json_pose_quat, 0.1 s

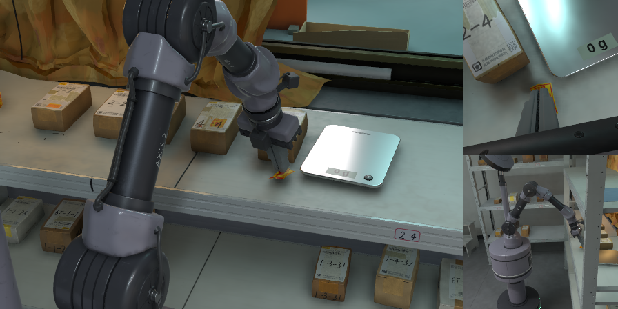R 581 -101 39, 39 -12 -91, -30 -95 0, 1. Camera -587 -349 765, 83 25 -51, 28 -96 -2
{"arm": {"position": [0.581, -0.101, 0.039], "rotation": [0.032, 0.966, -0.148, 0.208], "gripper": 0.001}}

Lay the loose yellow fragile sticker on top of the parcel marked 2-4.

{"arm": {"position": [0.586, -0.099, 0.076], "rotation": [0.028, 0.969, -0.125, 0.211], "gripper": 0.000}}
